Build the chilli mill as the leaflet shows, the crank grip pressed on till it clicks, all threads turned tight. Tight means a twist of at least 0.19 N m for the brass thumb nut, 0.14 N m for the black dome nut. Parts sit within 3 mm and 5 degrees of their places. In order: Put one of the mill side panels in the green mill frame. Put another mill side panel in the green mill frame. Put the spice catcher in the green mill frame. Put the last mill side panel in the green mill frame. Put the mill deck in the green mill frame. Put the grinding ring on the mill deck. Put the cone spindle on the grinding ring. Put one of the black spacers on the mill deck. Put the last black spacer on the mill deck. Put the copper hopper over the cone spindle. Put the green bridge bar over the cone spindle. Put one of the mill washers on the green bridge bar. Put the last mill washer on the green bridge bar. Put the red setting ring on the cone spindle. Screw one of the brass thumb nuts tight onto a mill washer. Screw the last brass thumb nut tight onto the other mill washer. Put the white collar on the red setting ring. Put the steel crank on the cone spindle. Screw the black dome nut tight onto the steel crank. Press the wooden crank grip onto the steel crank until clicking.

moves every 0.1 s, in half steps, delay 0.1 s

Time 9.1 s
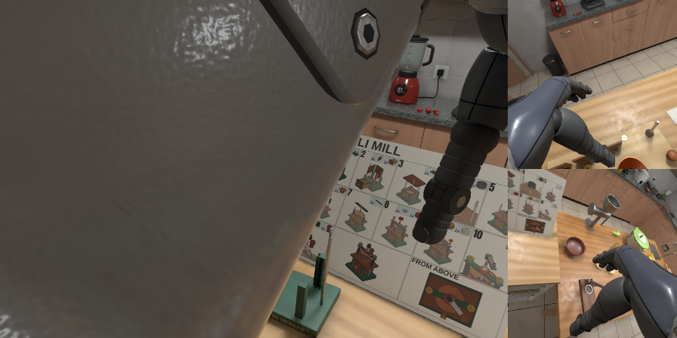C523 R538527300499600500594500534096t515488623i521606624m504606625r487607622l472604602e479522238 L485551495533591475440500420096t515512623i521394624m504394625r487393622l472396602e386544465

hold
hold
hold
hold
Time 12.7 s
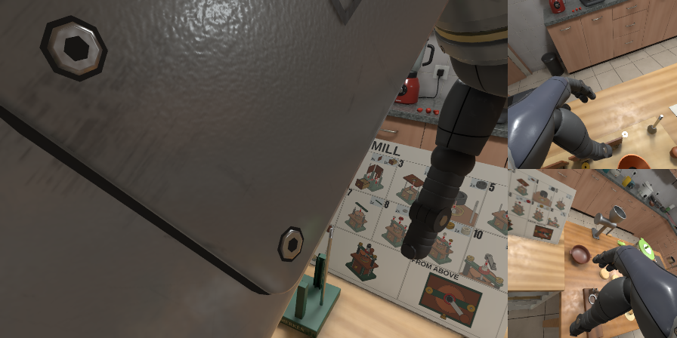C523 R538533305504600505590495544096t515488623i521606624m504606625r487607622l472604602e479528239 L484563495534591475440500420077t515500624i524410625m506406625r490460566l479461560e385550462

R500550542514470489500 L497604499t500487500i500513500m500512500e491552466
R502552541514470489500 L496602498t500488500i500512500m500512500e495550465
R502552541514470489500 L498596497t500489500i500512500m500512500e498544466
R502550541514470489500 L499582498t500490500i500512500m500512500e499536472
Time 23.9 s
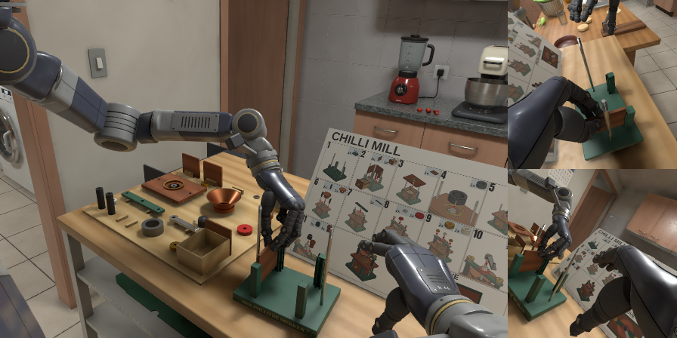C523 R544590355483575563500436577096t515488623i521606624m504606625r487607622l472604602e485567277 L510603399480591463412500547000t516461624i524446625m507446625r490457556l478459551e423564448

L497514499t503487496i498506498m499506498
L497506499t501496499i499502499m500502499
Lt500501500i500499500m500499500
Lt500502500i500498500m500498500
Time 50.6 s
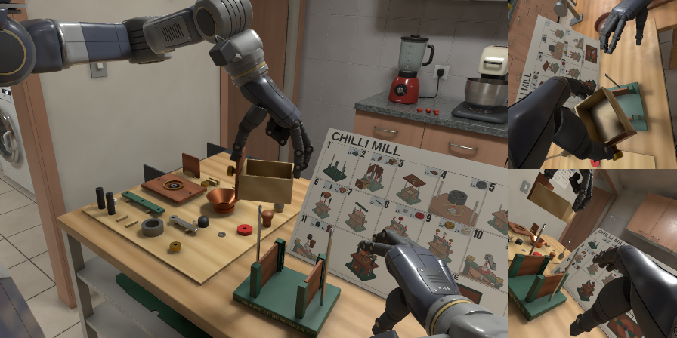C523 R544590355483575563500436577096t515488623i521606624m504606625r487607622l472604602e485567277 L506559394484599502402484509089t516504624i524400625m506399625r490457556l478458551e441518457

L518498487500464500500t500469500
L516500488500464500500
L516502488500462500500
L514506489500462500500
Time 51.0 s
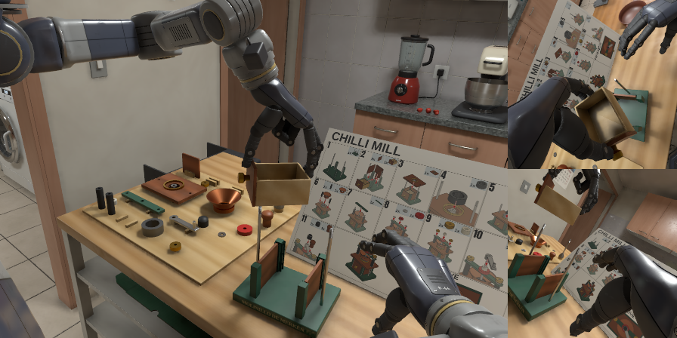C523 R544590355483575563500436577096t515488623i521606624m504606625r487607622l472604602e485568277 L510559391483599498403483484089t516504624i524400625m506399625r490457556l478458551e448515451

L513512487500464500500e527492472
L514522489502464499500e528498469
L514532489502464499500
L513544490500464500500
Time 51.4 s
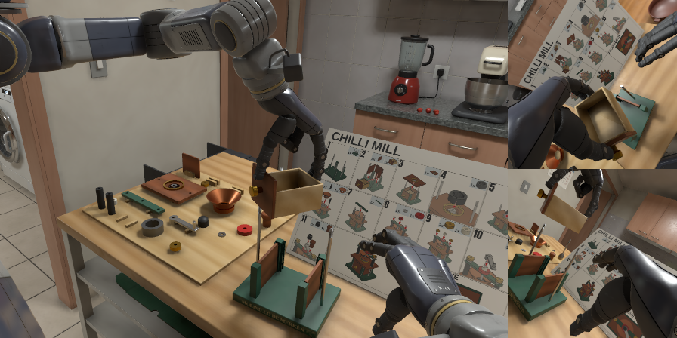C523 R544590355483575563500436576096t515488623i521606624m504606625r487607622l472604602e485568277 L514562388485599493413484454089t515504624i524400625m506399625r490457556l478458551e454514444

L507552493500464500500
L501560497500464500500
L498564501500464500500e514530477
L497564502499466498500t500469500i499519502m500516500
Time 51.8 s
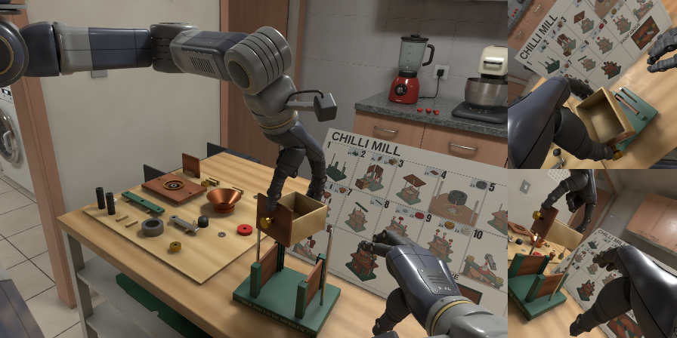C523 R544590355483575563500436576096t515488623i521606624m504606625r487607622l472604602e485568276 L517572386487599490427484434089t515504624i524400625m506399625r490457556l478458551e459520438

L497560502499468498500
L496548500500474500500
L496534500500482500500
L496518500
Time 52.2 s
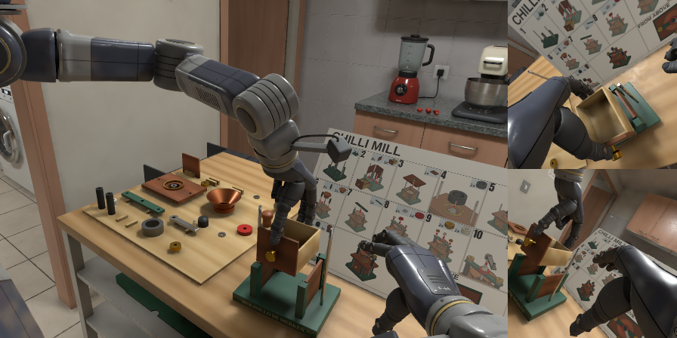C523 R544590355483575563500436576096t515488623i521606624m504606625r487607622l472604602e485568276 L517586386490599487445483418089t515504624i524400625m507399625r490457556l478458551e461528434

L497502502500498500500
hold
L498498501
L498500501
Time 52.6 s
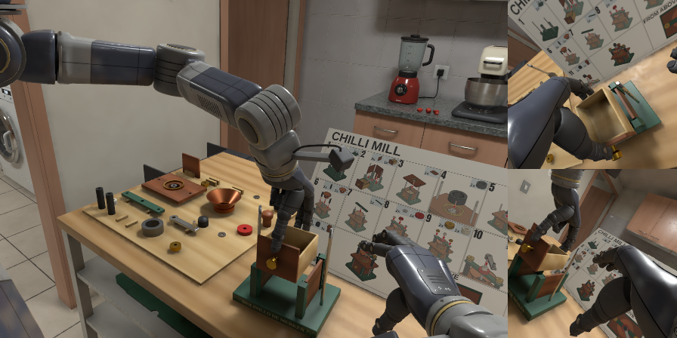C523 R544590355483575563500436576096t515488623i521606624m504606625r487607622l472604602e485568276 L517589386491599486450483415089t515504624i524400625m507399625r490457556l478458551e461529433

L496508500502500499500
L496520500504500500500
L496538500e502510492
L498550501502500499500
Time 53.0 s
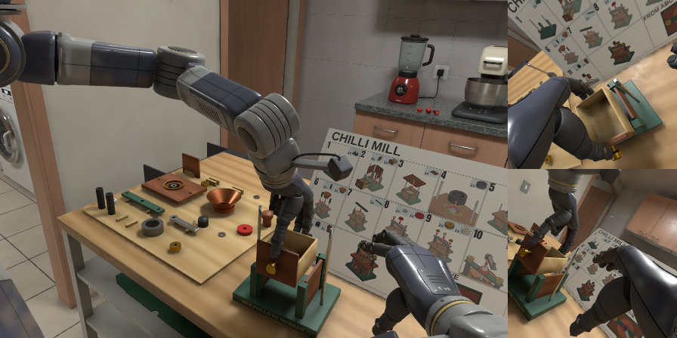C523 R544590355483575563500436576096t515488623i521606624m504606625r487607622l472604602e485568276 L516593386491599488451485414089t515504624i524400625m507399625r490457556l478458551e461530432

L498554501
L497552502
L498540504
L500528504
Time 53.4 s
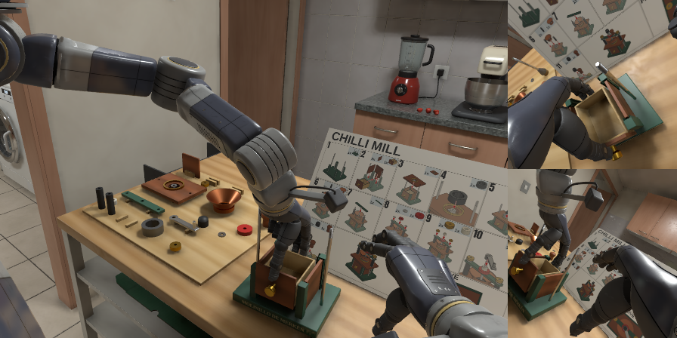C523 R544590355483575563500436576096t515488623i521606624m504606625r487607622l472604602e485567277 L517605386491599488450486414089t515504624i524400625m507399625r490457556l478458551e461535431

L501514506
L504502510
L501498509
hold
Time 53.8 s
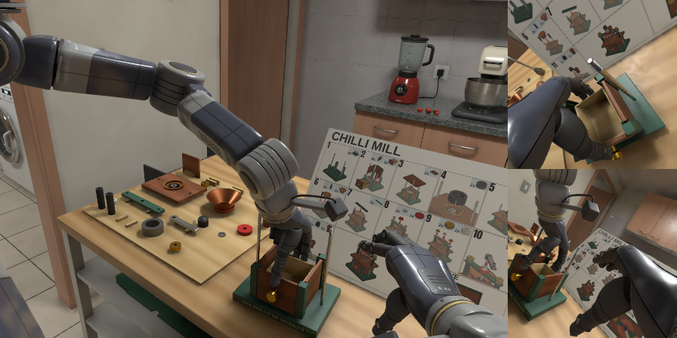C523 R544590355483575563500436576096t515488623i521606624m504606625r487607622l472604602e485567277 L517608387491599489450486414089t515504624i524400625m507399625r490457556l478458551e460538430

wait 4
L499498503
hold
hold
L498502504
L498508504t500477502i500514502m499512501
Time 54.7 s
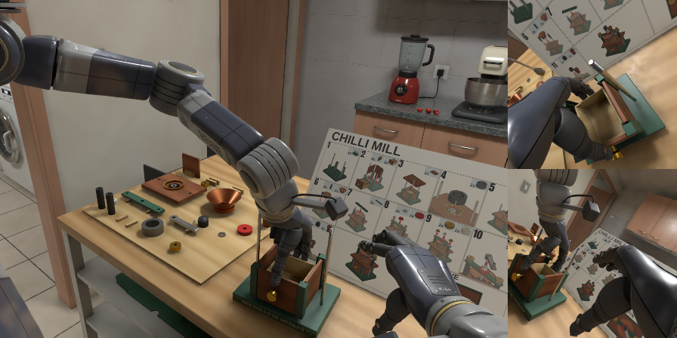C523 R544590355483575563500436576096t515488623i521606624m504606625r487607622l472604602e485567277 L518608388491599488450486414089t515504624i524400625m507399625r490457556l478458551e460538431

Lt500492501i500505501m500504500
Lt500501500i500499500m500499500
Lt500501500i500497500m500497500
Lt500502500i500496500m500496500
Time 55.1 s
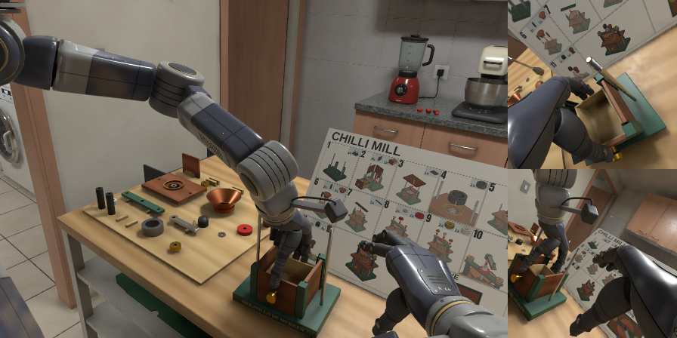C523 R544590355483575563500436576096t515488623i521606624m504606625r487607622l472604602e485567277 L518609388491599488450486414092t514506624i524399625m506399625r490457556l478458551e460538431

Lt500502500i500496499m500495500
Lt501505499i500497499r500501502l501502502
Lt501505499r500502506l501503503
Lt501502500i500497499r500501504l500501504
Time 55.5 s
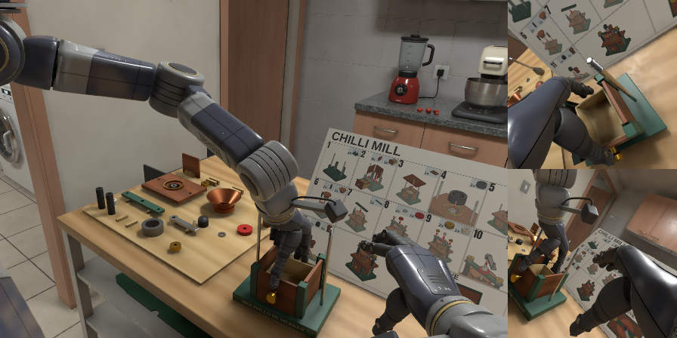C523 R544590355483575563500436576096t515488623i521606624m504606625r487607622l472604602e485567277 L518609388492599489450486414096t515511623i524397625m507394625r490458557l478460552e460538431

Lr500501503l500501503
Lr500500502
Ll501500502
Lr500500502l501500502
Lr500500502
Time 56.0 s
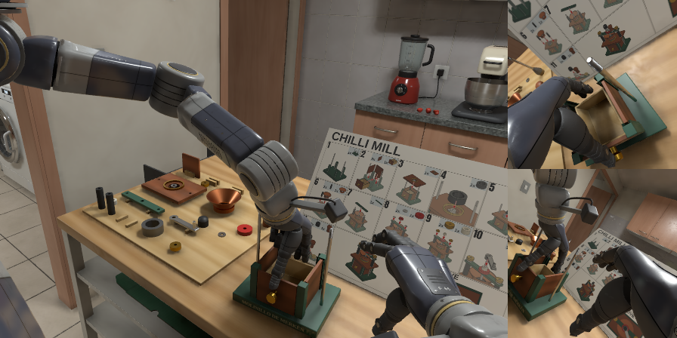C523 R544590355483575563500436576096t515488623i521606624m504606625r487607622l472604602e485567277 L518609388492599489450486414096t515512623i524394624m507393625r490459563l479461557e460538431

Lr500500502l500500502
Lr500500502
Ll500500502
L497494502e503490501
L497468502r500501501
L497438499
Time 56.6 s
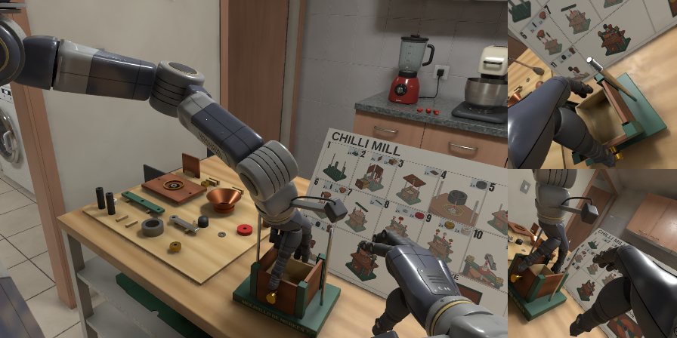C523 R544590355483575563500436576096t515488623i521606624m504606625r487607622l472604602e485567277 L518608388492599489450486414096t515512623i524394624m507393625r490459565l478461559e460537431

L496412500502502499500
L493400504e505448511
L489402516502502499500e496448521
L482410532t500496501i500504501m500504500e485456533
